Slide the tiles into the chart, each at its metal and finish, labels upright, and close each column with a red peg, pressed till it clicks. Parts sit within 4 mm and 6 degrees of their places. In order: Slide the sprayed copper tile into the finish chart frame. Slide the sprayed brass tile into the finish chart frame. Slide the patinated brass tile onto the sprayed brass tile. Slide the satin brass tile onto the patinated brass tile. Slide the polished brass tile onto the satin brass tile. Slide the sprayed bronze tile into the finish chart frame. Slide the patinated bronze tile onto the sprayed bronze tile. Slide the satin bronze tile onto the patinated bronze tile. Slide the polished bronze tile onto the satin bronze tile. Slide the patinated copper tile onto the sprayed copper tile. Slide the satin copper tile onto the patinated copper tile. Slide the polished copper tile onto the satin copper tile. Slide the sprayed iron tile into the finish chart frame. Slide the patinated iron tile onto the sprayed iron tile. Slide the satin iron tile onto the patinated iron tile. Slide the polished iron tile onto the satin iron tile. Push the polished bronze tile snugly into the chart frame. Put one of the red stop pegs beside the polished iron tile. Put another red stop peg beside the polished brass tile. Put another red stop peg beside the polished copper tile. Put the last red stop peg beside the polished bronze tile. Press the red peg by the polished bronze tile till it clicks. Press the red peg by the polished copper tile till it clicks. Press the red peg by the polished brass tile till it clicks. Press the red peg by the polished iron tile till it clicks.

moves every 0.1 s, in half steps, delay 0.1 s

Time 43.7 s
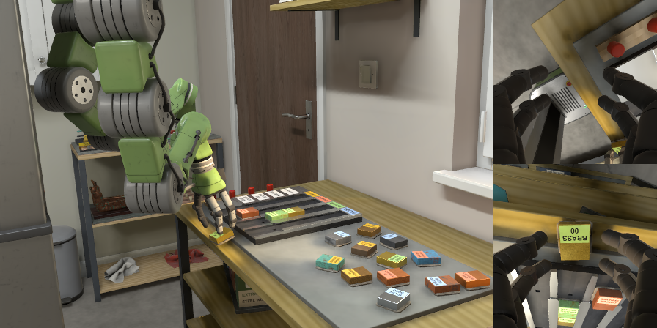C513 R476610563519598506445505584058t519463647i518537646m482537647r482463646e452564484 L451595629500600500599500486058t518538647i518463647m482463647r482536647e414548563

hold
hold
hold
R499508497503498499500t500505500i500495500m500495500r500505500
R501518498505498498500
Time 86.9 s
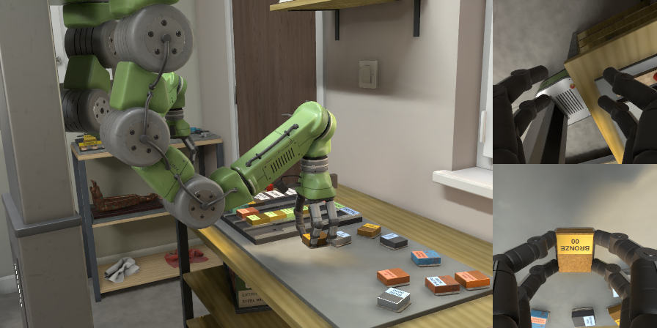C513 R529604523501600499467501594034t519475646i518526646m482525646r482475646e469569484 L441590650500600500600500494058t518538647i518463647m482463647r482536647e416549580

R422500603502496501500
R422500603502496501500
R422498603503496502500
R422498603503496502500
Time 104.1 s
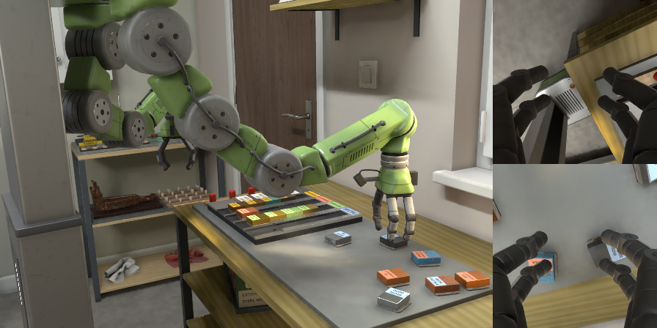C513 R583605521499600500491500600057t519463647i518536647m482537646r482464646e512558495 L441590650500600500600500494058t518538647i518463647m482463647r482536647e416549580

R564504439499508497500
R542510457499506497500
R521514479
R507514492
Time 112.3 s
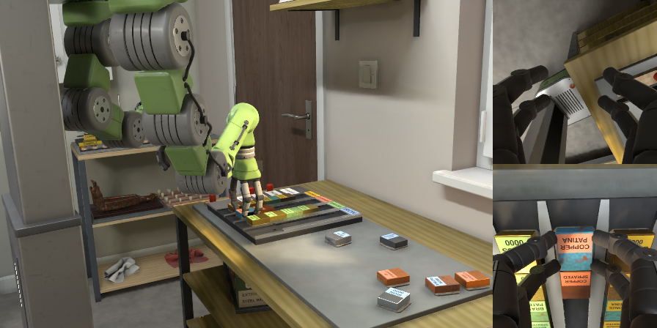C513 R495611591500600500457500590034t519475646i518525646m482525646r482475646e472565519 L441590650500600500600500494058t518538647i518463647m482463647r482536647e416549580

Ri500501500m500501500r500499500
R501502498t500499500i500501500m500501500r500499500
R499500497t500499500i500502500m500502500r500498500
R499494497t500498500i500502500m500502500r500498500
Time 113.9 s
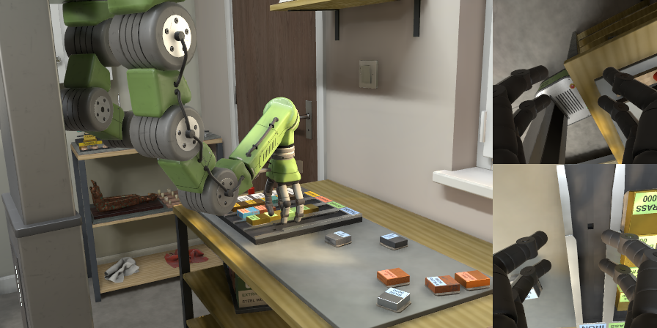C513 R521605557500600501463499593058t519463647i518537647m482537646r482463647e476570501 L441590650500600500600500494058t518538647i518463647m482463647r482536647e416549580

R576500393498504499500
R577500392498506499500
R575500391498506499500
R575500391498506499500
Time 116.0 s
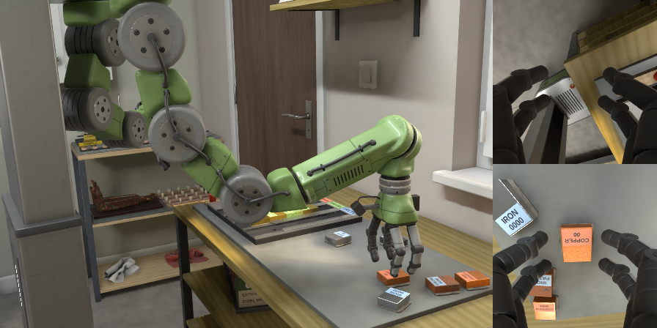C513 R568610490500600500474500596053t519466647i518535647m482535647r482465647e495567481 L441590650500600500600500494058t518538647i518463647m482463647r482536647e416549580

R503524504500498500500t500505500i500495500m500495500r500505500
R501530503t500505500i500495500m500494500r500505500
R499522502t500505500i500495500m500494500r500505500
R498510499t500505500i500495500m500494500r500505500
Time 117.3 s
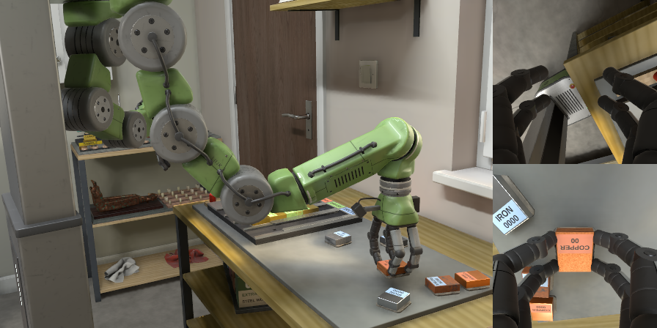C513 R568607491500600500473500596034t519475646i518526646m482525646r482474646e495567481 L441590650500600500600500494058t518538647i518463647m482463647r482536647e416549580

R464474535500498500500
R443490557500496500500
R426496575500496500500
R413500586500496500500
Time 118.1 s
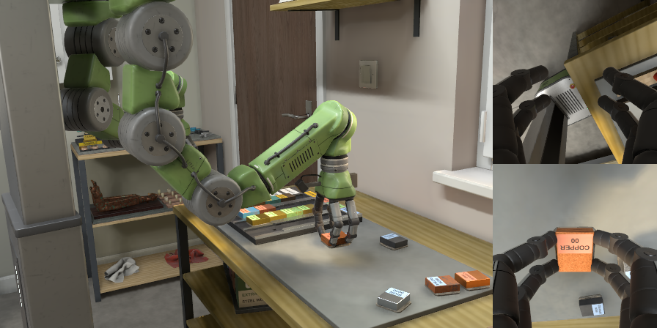C513 R542604519501600500468501595034t519475646i518526646m482525646r482474646e479569486 L441590650500600500600500494058t518538647i518463647m482463647r482536647e416549580

R409500593502494501500
R409500593
R410500592501496503500
R408500591502494501500
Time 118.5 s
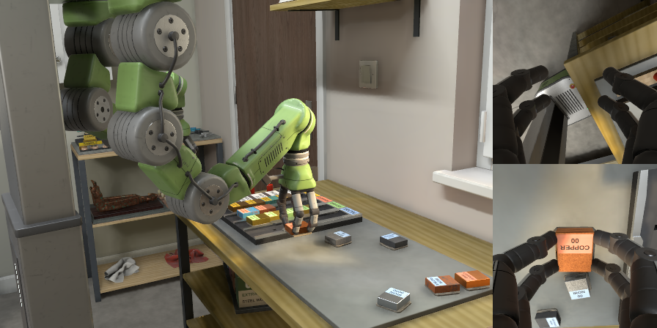C513 R523604539501600499465501594034t519475646i518526646m482525646r482474646e472569488 L441590650500600500600500494058t518538647i518463647m482463647r482536647e416549580

R409500593502494501500
R409498593
R409498593501496503500
R409498593502494501500
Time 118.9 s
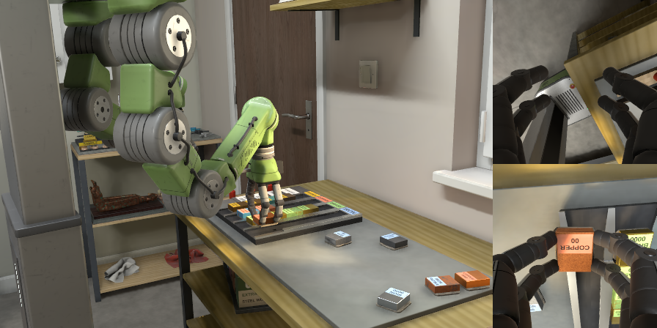C513 R504604558501600499462501593034t519475646i518526646m482525646r482474646e469569495 L441590650500600500600500494058t518538647i518463647m482463647r482536647e416549580

R410500592502494501500
R417498584503496502500
R426500575503496502500
R444508556
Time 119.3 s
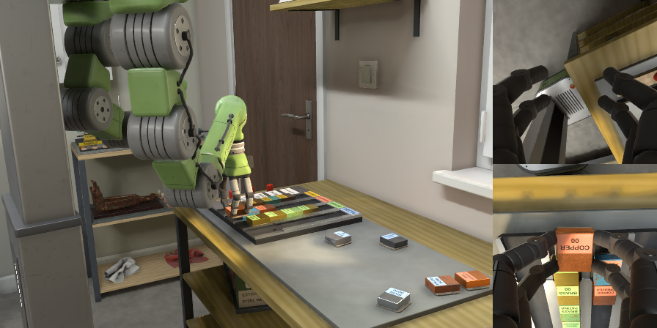C513 R485604579501600500458501591034t519475646i518526646m482525646r482474646e467568509 L441591651500600500600500494058t518538647i518463647m482463647r482536647e416549580

R462516536
R481518517
R495514504
Re500476496
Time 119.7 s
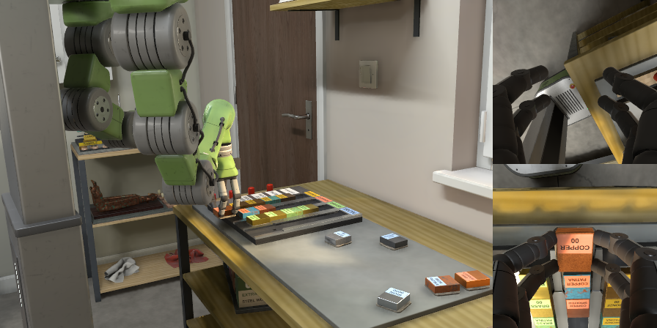C513 R480608584501600500458500591034t519475646i518526646m482525646r482474646e465569512 L441591651500600500600500494058t518538647i518463647m482463647r482536647e416549580

Re500474496
hold
Re499474497
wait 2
R500506500500496500500
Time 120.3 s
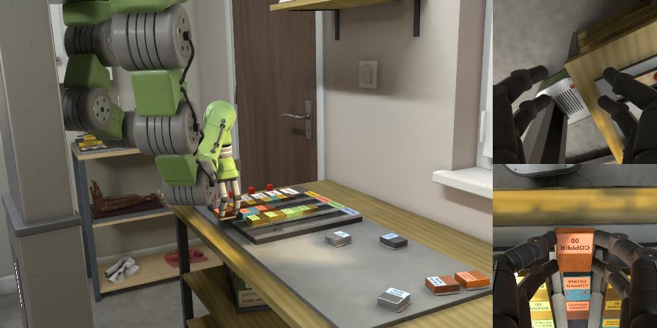C513 R480608584500600500458500591034t519475646i518526646m482525646r482474646e465569511 L441591651500600500600500494058t518538647i518463647m482463647r482536647e416549580

R502512501500494500500
R503516502
R508514502500498500500
R519508506
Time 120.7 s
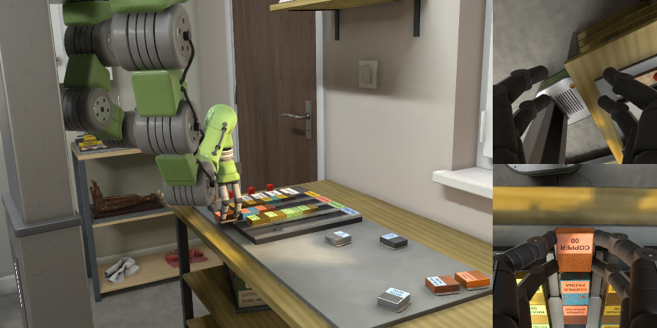C513 R480611585500600500456500590034t519475646i518526646m482525646r482474646e466569512 L441591650500600500600500494058t518538647i518463647m482463647r482536647e416549580

R531502510
R537498516
R541498516
R541498516
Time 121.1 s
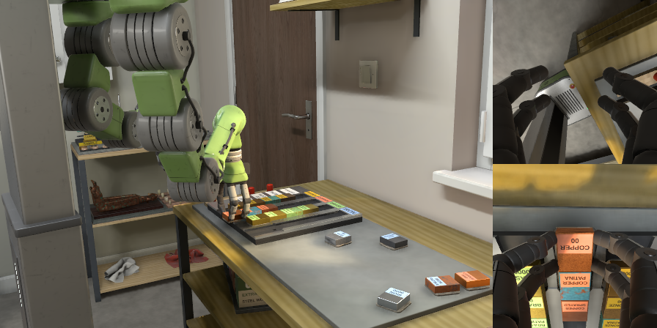C513 R487612588500600500455500589034t519475646i518526646m482525646r482474646e468568514 L441591650500600500600500494058t518538647i518463647m482463647r482536647e416549580

R538498514
R528498511
R518498508
hold
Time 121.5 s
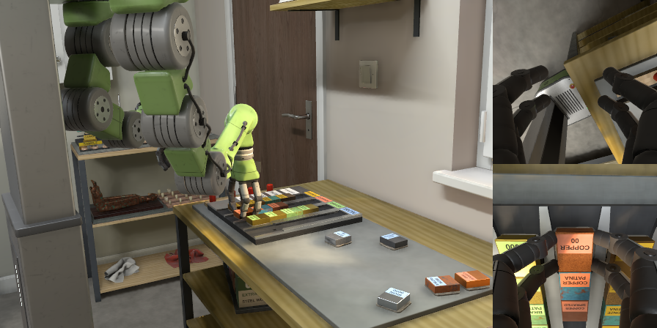C513 R494612591500600500455500589034t519475646i518526646m482525646r482474646e472565519 L441591651500600500600500494058t518538647i518463647m482463647r482536647e416549580

hold
R499498497
hold
Rt500513496i500481494m500481494r500519494
R503500499t500504499i500493499m500493499r500507499
R504500500t500499500i500501500m500501500r500499500
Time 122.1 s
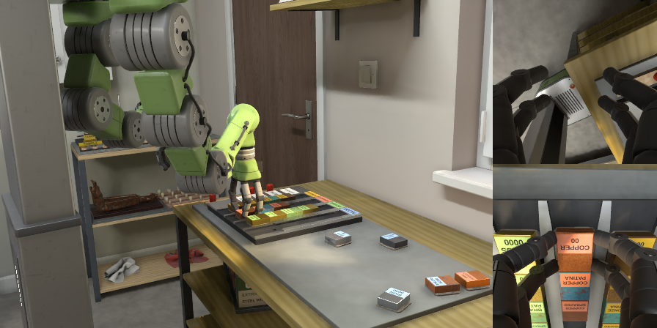C513 R495612591500600500455500589035t519475646i518526646m482525646r482474646e472565519 L441591650500600500600500494058t518538647i518463647m482463647r482536647e416549580

R504500500t500499500i500501500m500501500r500499500
Rt500499500i500502500m500502500r500499500
R501496498t500498500i500502500m500502500r500498500
R501492498t500494500i500505500m500506500r500494500
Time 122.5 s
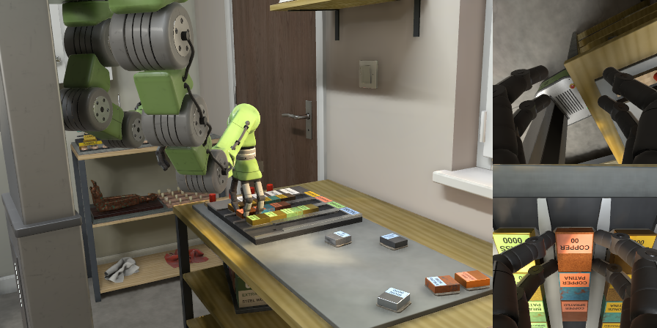C513 R495612592500600500455500590039t519473646i518528646m482527647r482473647e472565520 L440590650500600500600500494058t518538647i518463647m482463647r482536647e416549580

R501478498t500490500i500509500m500509500r500489500
R505466496t500492500i500507500r500488500
R512468486i500505500r500494500
R525478472500502500500r500499500
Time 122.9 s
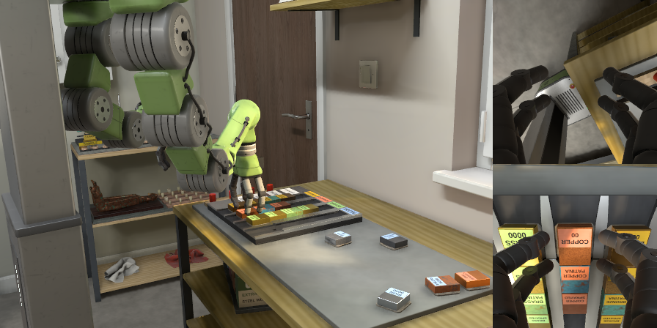C513 R496608591500600500455500589055t519464646i518535647m482535647r482464647e473564520 L441591651500600500600500494058t518538647i518463647m482463647r482536647e416549580

R546490450500504500500
R566496431500504500500
R583500418500506500500r500501500
R590500413500506500500
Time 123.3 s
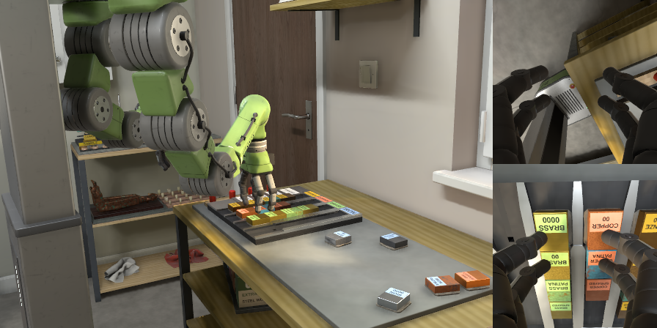C513 R505605583500600500457500590058t519463646i518537646m482536647r482462647e475566515 L441591651500600500600500494058t518538647i518463647m482463647r482536647e416549580

R592500409498506499500
R590498408498506499500
R590498408498508499500
R592500409498508499500
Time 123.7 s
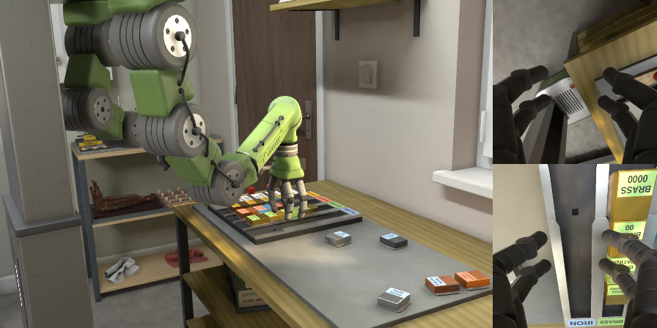C513 R524605564500600501461499592058t519463646i518537646m482536647r482463647e480567505 L441590650500600500600500494058t518538647i518463647m482463647r482536647e416549580

R593500408498506499500
R593500408498506499500
R592500409498506499500
R592498409499506497500
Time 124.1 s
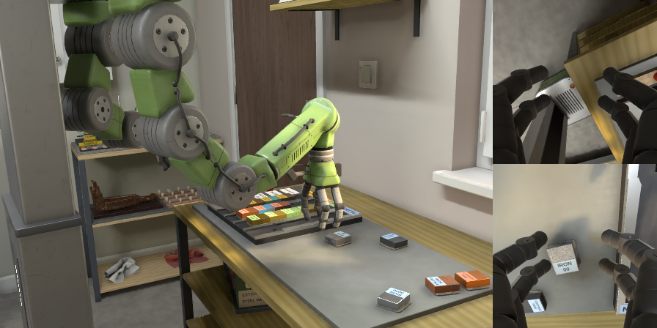C513 R546605543500600500466500594058t519463646i518537646m482536647r482463647e489566498 L441591650500600500600500494058t518538647i518463647m482463647r482536647e416549580

R590498408501508498500
R590498408498508499500
R593498408498506499500
R592498409499506497500
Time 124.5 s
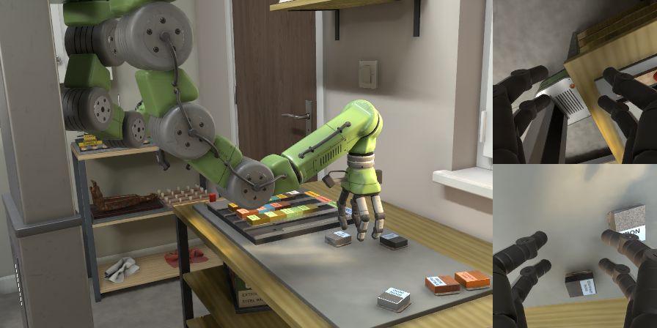C513 R562605526499600500471499596058t519463646i518537646m482536647r482463647e496564494 L441590650500600500600500494058t518538647i518463647m482463647r482536647e416549580

R592498409499506497500
R592498409499508497500
R592498409499508497500
R591498411499506497500
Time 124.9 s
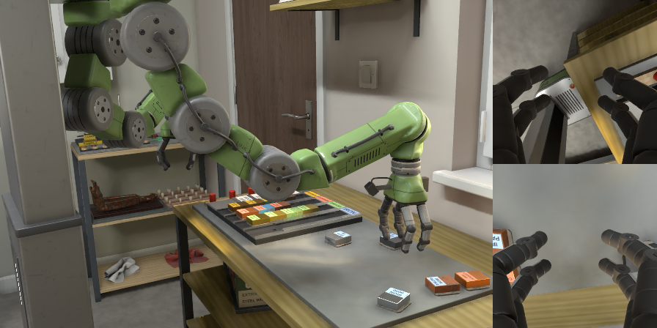C513 R584606505500600500476500597058t519463646i518537646m482536647r482463647e513556487 L441590650500600500600500494058t518538647i518463647m482463647r482536647e416549580

R587496414501506498500
R581496421501506498500
R562502438499506497500
R544510458
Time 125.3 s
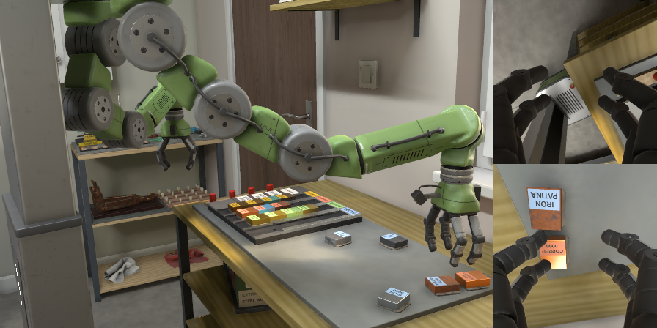C513 R602606488499600501480499598058t519463646i518537646m482536647r482463647e527544481 L441590650500600500600500494058t518538647i518463647m482463647r482536647e416549580

R523514479
R508512493
R499508502
hold
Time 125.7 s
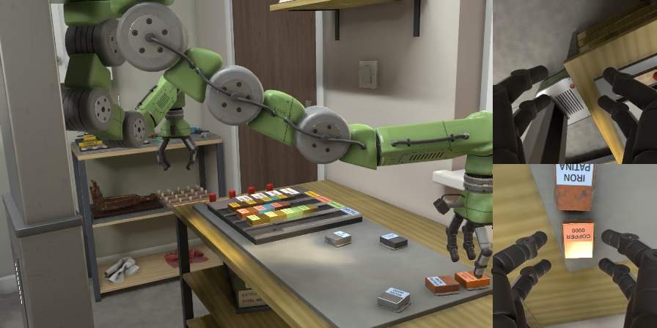C513 R607609483500600500481500598058t519463646i518537646m482536647r482463647e530540480 L441590650500600500600500494058t518538647i518463647m482463647r482536647e416549580

R497500501
hold
R496500500t500503500i500497500m500497500r500503500
R496506503t500505500i500495500m500495500r500505500
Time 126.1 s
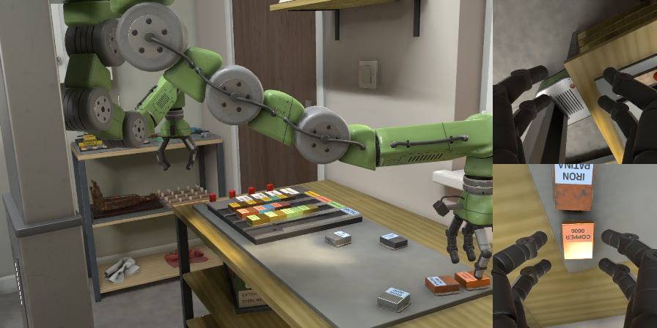C513 R607609483500600500481500598058t519463646i518537646m482536647r482463647e530540480 L441590650500600500600500494058t518538647i518463647m482463647r482536647e416549580

R494516506m500495500r500505500
R495524504t500505500i500495500m500495500r500505500
R496528503t500505500i500495500m500495500r500505500
R497520501t500505500i500495500m500495500r500505500
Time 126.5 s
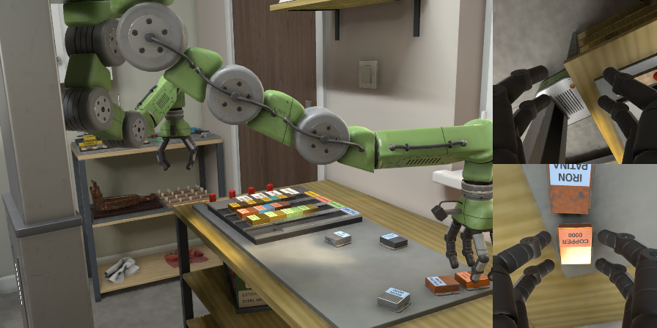C513 R607613484500600500481500598046t519469646i518531647m482531647r482468647e530540480 L441590650500600500600500494058t518538647i518463647m482463647r482536647e416549580

R497510501t500505500i500495500m500495500r500505500
Rt500505500i500495500m500495500r500505500
Rt500502500i500495500m500495500r500505500
Rt500503499i500494498m500494498r500506498
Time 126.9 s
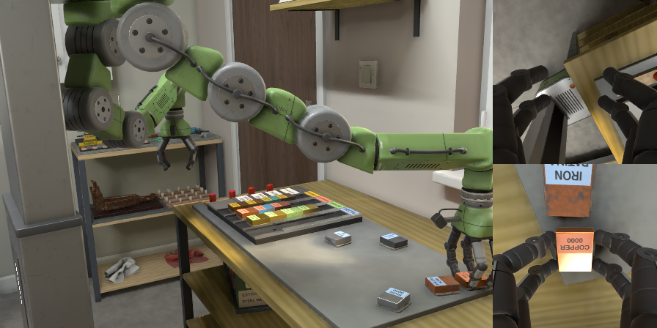C513 R607615484500600500481500598037t519474647i518527647m482527647r482473647e530539480 L441590650500600500600500494058t518538647i518463647m482463647r482536647e416549580

Rt500510497i500485495m500485495r500515495
R497488498t500517494i500477491m500476491r500524491
R496472500t500518494i500476492m500475491r500526491
R496454500i500476492r500525491
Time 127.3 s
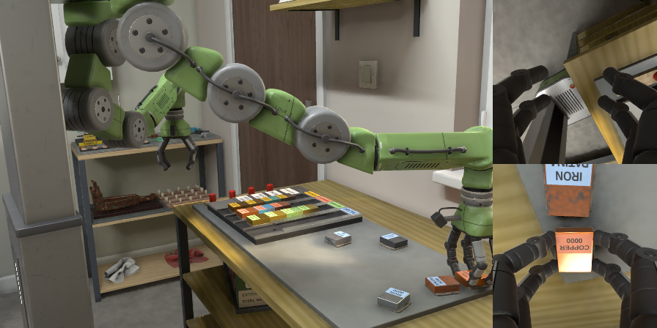C513 R607614484500600500481500598035t519475646i518525646m482525646r482474646e530540480 L441590650500600500600500494058t518538647i518463647m482463647r482536647e416549580

R494444503
R479454513
R461472529499498502500
R436488549499496502500
